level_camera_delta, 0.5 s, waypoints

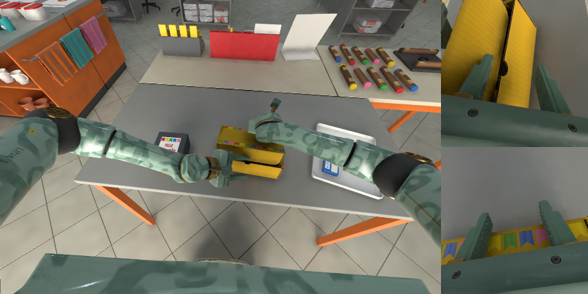R 164 515 475, 13 72 68, 98 -1 -18, 60. L 83 523 298, 84 46 28, -15 70 -70, 53. Base. Camera 605, 0 81 59, 100 0 0

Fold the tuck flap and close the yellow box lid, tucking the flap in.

R502501503509501498500 L480487467507494501501 B500500500
